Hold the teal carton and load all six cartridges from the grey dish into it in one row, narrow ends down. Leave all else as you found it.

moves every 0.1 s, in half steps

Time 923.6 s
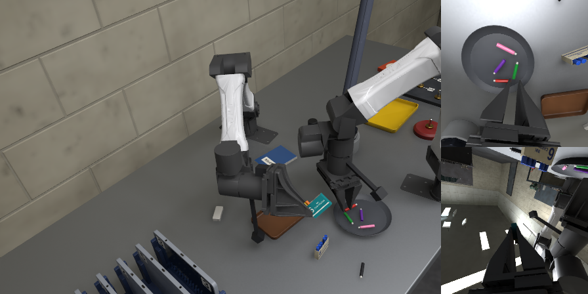C538 R528663393594496466533539586009 L555692418503600499403503477016

L507542491
L506534494502500498500
L502522498
hold
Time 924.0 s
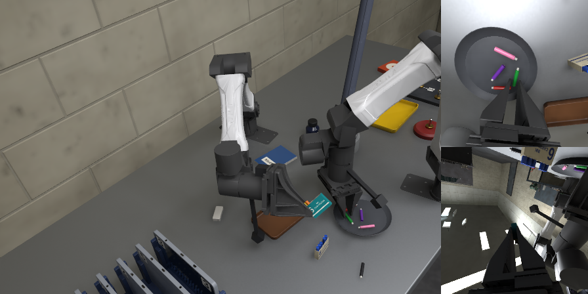C538 R528663393594496466533539586009 L555696417504600500403504477016

hold
L504508498500500498496
hold
hold
L506508500502500498497
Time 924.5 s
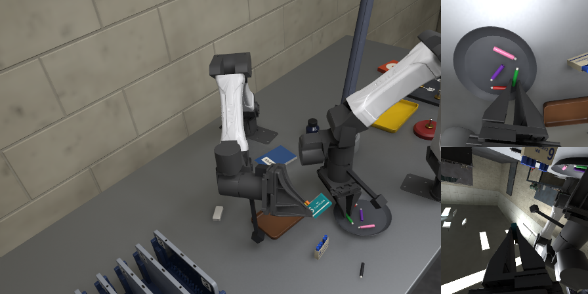C538 R528663393594496466533539586009 L555696417503600499403503477012

hold
L504508500500500498497
hold
hold
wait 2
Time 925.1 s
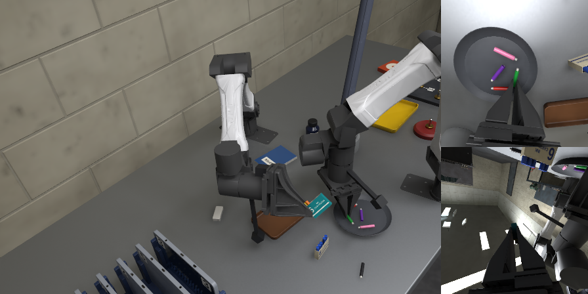C538 R528663393594496466533539586009 L555696417504600500403503477006

L500476498500498500506
L494446498500494504500
L470412494503482520500
L441390486504466538500
